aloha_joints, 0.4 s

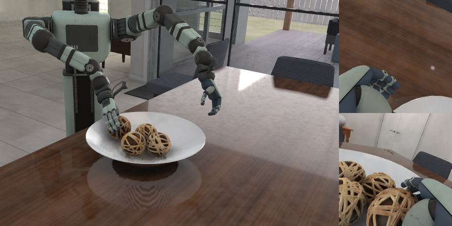R joints 93 -7 63 65 34 36 3, 638 135 90, 32 48 -81, 94 -28 21, 81, tips -4 -6 101, 18 104 95, 3 93 101, -13 91 99. L joints 120 25 -16 59 -16 -24 97, 686 453 171, 68 -50 -54, -5 -76 64, 45, tips 13 -11 104, 17 -68 105, 3 -68 105, -11 -69 102. Torso joints 675. Camera 1929 -2 669, -90 22 -37, 22 97 5
[2.095, 0.440, -0.273, 1.031, -0.278, -0.416, 1.693, 0.56, 0.013, -0.011, 0.104, 0.017, -0.068, 0.105, 0.003, -0.068, 0.105, -0.011, -0.069, 0.102, 1.624, -0.127, 1.095, 1.140, 0.589, 0.632, 0.050, 1.00, -0.004, -0.006, 0.101, 0.018, 0.104, 0.095, 0.003, 0.093, 0.101, -0.013, 0.091, 0.099, 0.675]

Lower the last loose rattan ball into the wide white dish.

[2.096, 0.440, -0.273, 1.032, -0.278, -0.415, 1.693, 0.56, 0.012, -0.010, 0.104, 0.017, -0.068, 0.105, 0.004, -0.068, 0.105, -0.011, -0.069, 0.102, 1.643, -0.111, 1.107, 1.172, 0.608, 0.637, 0.061, 1.00, -0.004, -0.009, 0.101, 0.018, 0.105, 0.094, 0.003, 0.095, 0.099, -0.013, 0.092, 0.099, 0.676]
